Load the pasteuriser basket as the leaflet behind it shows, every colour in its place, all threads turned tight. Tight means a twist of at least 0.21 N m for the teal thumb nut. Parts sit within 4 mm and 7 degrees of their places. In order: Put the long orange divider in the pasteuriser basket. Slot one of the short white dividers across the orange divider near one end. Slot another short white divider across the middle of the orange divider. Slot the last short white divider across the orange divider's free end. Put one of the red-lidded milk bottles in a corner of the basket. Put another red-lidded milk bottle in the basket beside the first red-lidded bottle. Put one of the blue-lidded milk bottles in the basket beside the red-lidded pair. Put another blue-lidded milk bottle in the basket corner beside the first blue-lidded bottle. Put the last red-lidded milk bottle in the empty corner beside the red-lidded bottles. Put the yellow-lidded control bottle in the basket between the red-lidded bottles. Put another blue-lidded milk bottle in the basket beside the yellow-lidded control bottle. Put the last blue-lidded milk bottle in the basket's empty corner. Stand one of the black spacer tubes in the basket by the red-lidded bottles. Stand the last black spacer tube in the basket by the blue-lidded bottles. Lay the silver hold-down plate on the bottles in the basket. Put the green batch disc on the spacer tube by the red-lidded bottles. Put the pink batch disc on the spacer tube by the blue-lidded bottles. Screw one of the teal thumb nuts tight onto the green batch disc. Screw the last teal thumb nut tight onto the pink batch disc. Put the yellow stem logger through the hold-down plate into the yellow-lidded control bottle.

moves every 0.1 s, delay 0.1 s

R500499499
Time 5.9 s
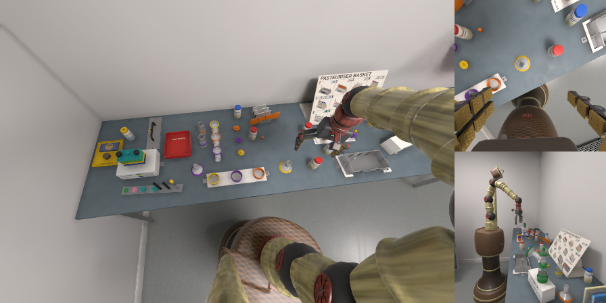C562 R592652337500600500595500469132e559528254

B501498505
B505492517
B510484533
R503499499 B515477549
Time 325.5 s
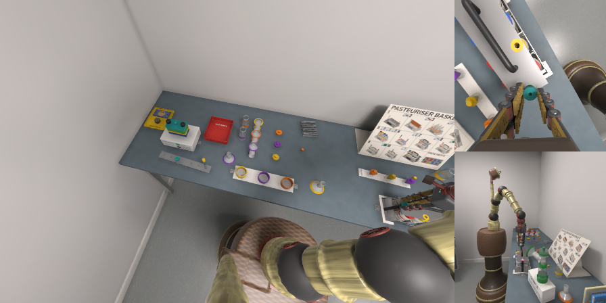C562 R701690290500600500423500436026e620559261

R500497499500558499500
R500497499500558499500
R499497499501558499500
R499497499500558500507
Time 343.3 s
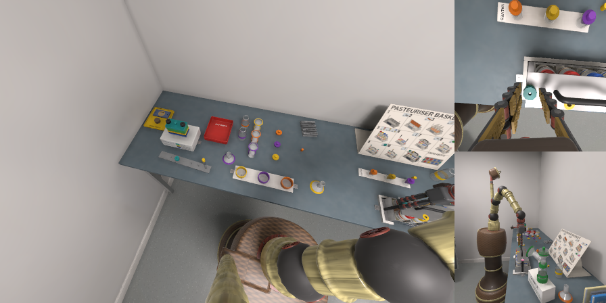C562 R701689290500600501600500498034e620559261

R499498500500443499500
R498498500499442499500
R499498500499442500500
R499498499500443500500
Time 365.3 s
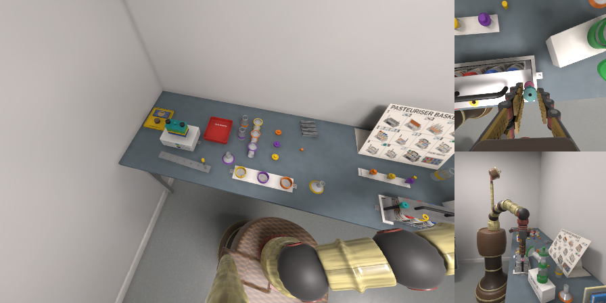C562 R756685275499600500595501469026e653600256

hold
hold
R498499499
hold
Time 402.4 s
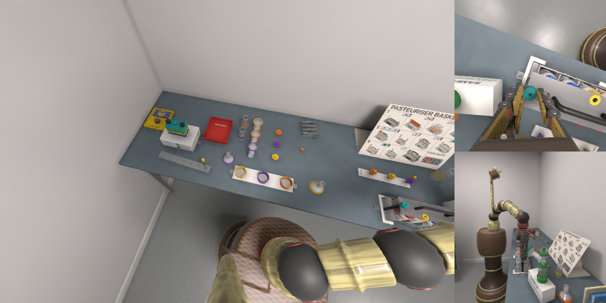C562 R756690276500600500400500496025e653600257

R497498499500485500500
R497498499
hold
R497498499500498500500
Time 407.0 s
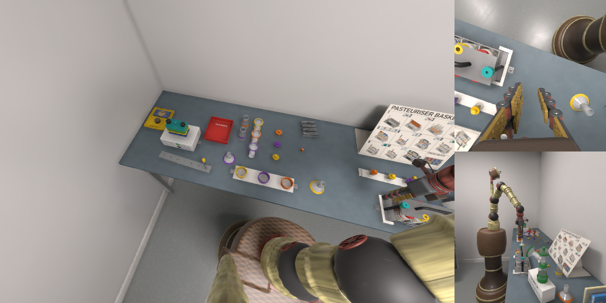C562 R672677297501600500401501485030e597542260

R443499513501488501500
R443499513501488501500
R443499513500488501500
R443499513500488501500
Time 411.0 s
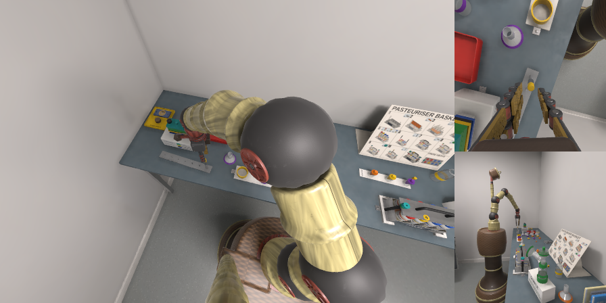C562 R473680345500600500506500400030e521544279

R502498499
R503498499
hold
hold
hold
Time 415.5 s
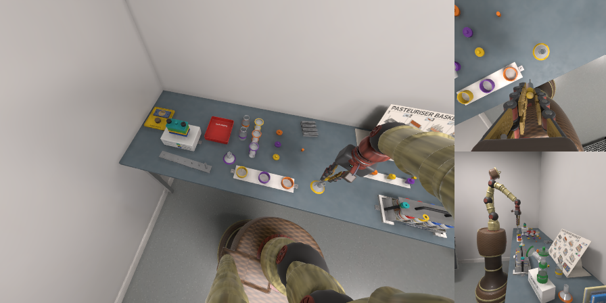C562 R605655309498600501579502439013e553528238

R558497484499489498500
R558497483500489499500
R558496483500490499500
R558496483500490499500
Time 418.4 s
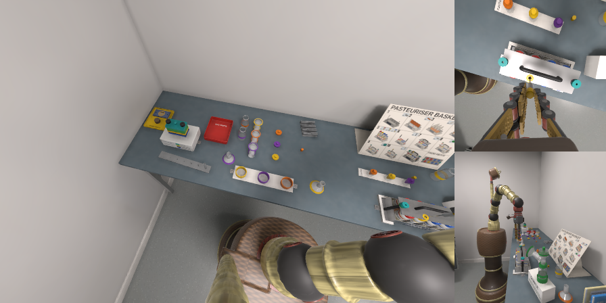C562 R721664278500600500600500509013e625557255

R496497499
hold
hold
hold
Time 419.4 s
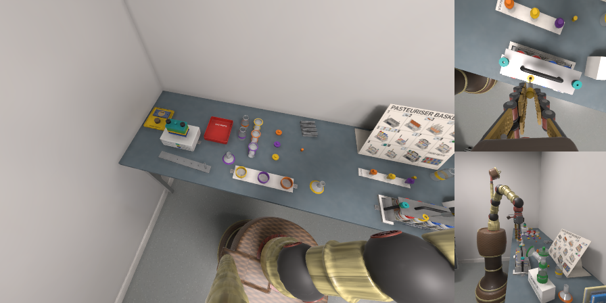C562 R721665278500600500600500510013e625557255

R498503500
R498503500
R498503499
R499504499
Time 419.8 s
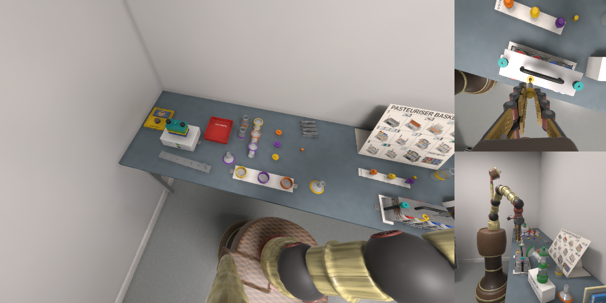C562 R721667278500600500600500510013e625558255

R499504499
R499504499
R498504499
R498502499
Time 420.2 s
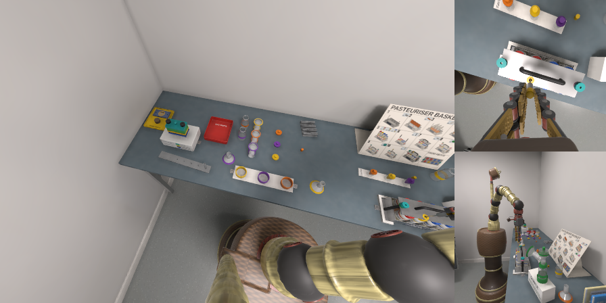C562 R721669278500600500600500510013e626559255

hold
hold
R498507499
R499516499
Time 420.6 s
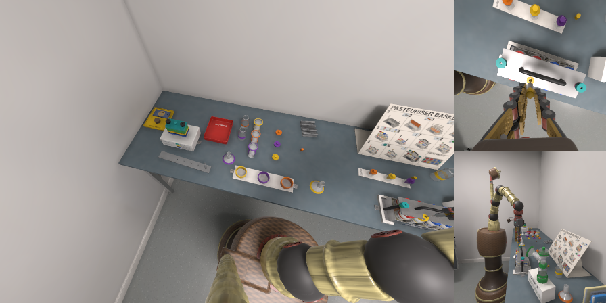C562 R721670278500600500600500510013e626559255

R498523499
R499522500
R498517500
R498510499
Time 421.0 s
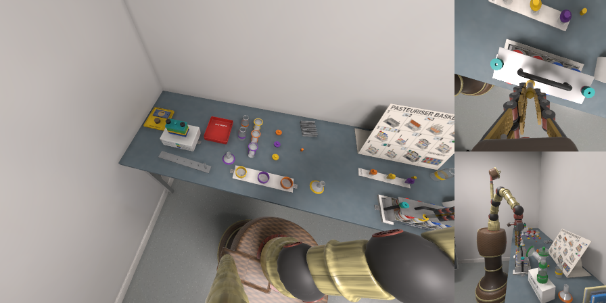C562 R720680278499600500600501510013e628563256

R498503499
hold
hold
hold
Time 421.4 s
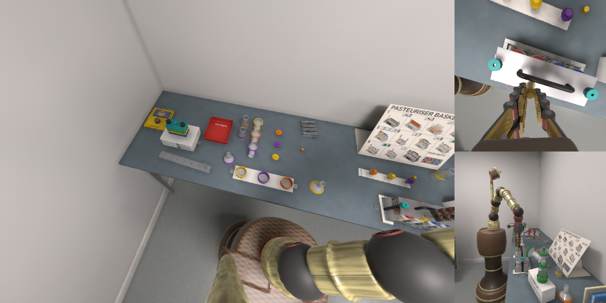C562 R721682278500600500600500510013e629564256

hold
R499499499500500500510
R499499499500500500508
hold
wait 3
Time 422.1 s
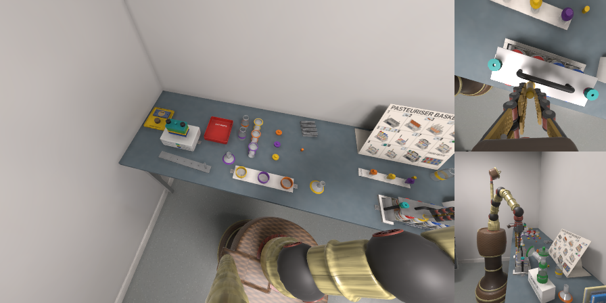C562 R721682278500600500600501510016e630564256

hold
hold
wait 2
R499487500
R499474499500500499540
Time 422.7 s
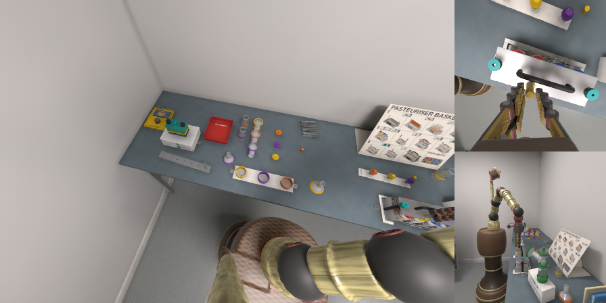C562 R721682278500600500600500510021e630564256

R499458499501500499540
R497451499500500500540
R498449499500500500540
R499453500500500500540
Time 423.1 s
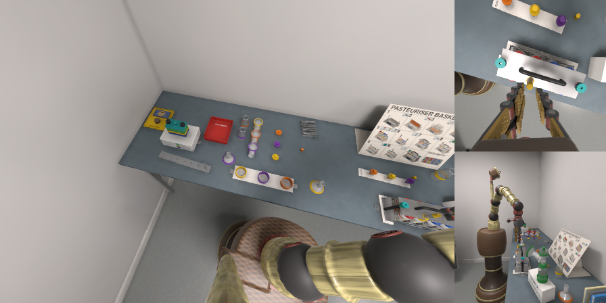C562 R720668278500600500600500510022e625558255

R499464500500500501540
R499474499500500501540
R499486499500500500539
R499494499500500500500
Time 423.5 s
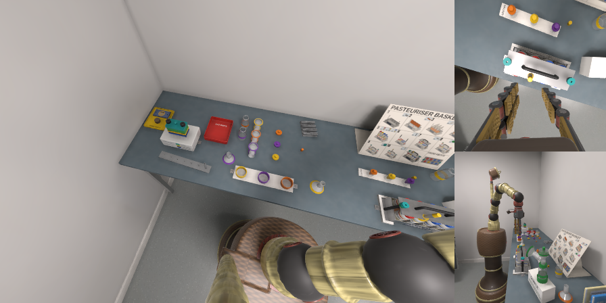C562 R721653278500600500600500510050e622554254

hold
hold
hold
hold
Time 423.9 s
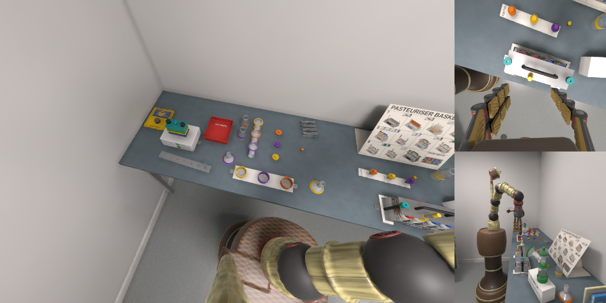C562 R721652278500600500600500510080e622554254

hold
hold
hold
hold
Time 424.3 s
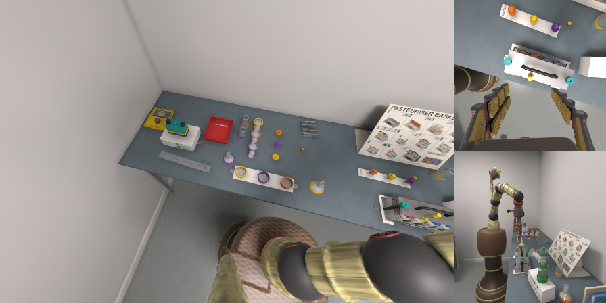C562 R721652278500600500600500510080e622554254

hold
hold
hold
hold
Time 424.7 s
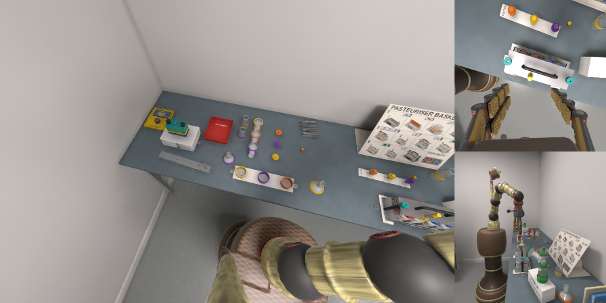C562 R721652278500600500600500510080e622554254

done
